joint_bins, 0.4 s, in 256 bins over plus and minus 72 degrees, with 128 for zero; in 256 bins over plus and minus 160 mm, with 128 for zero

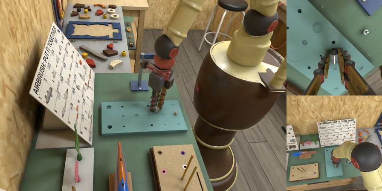R joints -26 23 18 115 0 24 -113, 461 210 45, 0 0 -100, -66 -75 0, 20. Torso joints 256. Base. Camera 635 855 713, -13 -72 -68, -99 9 10

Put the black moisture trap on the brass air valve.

127 127 127 128 126 130 131 21 128 128 128 128
